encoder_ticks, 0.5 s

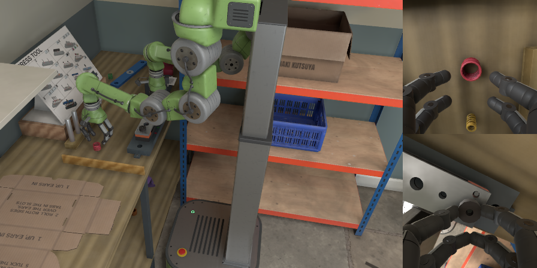R joints -8 -67 86 80 42 -123 113, 320 -166 87, 0 0 -100, 45 -89 0, 21, tips 18 -18 146, 18 18 147, -18 5 142, -18 -5 142. L joints -18 -5 59 43 139 120 -29, 507 62 47, -1 0 -100, 100 -10 -1, 47, tips 18 32 147, 18 -32 147, -18 -32 147, -18 32 146. Torso joints 753. Base. Camera -97 1131 985, 13 -78 -62, -98 -19 3
1960,1284,3026,2963,2531,648,3338,21,18,-18,146,18,18,147,-18,5,142,-18,-5,142,1847,1988,2715,2540,3632,3409,1722,47,18,32,147,18,-32,147,-18,-32,147,-18,32,146,753,0,0,2048

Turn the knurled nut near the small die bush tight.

1935,1277,3033,2960,2531,652,3709,6,19,2,137,18,-12,132,-18,-11,133,-18,11,133,1847,1988,2715,2540,3632,3409,1722,47,18,31,147,18,-32,147,-18,-32,147,-18,32,147,753,0,0,2048
